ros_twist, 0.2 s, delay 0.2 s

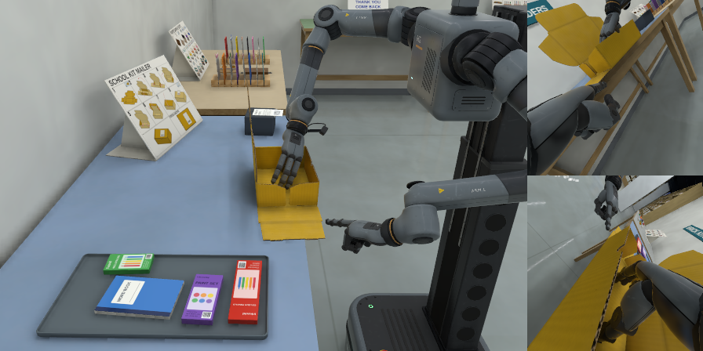R 495 -2 870, 38 4 -92, 1 100 5, 92, tips 18 -7 123, 28 97 125, 6 107 125, -18 107 121. L 328 277 790, 24 -18 -95, -76 57 -30, 0, tips 36 -81 84, 34 -145 94, 6 -40 65, -13 -38 60. Base. Camera 547 1212 1470, 1 -90 -44, -100 -1 0

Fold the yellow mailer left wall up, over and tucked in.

right_twist: {linear: {x: 0.000, y: 0.000, z: 0.000}, angular: {x: 0.00, y: 0.00, z: 0.00}}
right_gripper: {position: 0.093}
right_thumb: {thumb_x: 0.000, thumb_y: 0.000, thumb_z: 0.000}
right_index: {index_x: 0.000, index_y: -0.005, index_z: 0.002}
right_middle: {middle_x: 0.000, middle_y: 0.000, middle_z: 0.000}
right_ring: {ring_x: 0.000, ring_y: 0.000, ring_z: 0.000}
left_twist: {linear: {x: 0.051, y: 0.012, z: 0.062}, angular: {x: 0.02, y: 0.05, z: -0.21}}
left_gripper: {position: 0.000}
left_thumb: {thumb_x: 0.000, thumb_y: 0.000, thumb_z: 0.000}
left_index: {index_x: 0.000, index_y: -0.004, index_z: -0.007}
left_middle: {middle_x: 0.000, middle_y: 0.000, middle_z: 0.000}
left_ring: {ring_x: 0.000, ring_y: 0.000, ring_z: 0.000}
cmd_vel: {linear: {x: 0.000, y: 0.000}, angular: {z: 0.00}}
